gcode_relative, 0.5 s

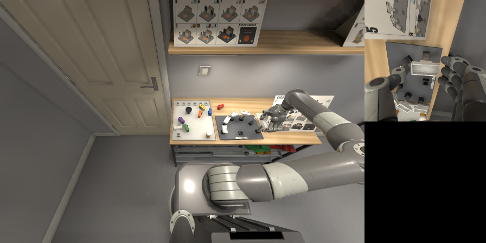R 480 -457 140, 4 3 -100, -100 -7 -4, 78, tips 0 -50 176, 30 46 178, 0 51 178, -30 46 178. Base. Camera 10 156 897, 55 -1 -84, -1 -100 0

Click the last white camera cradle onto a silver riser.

G91 G1 X0.2 Y1.7 Z26.5 A0.0 B0.0 C0.0 S78.9
M100 (thumb) 0.0 1.1 0.1
M100 (middle) 0.0 -2.1 -1.0
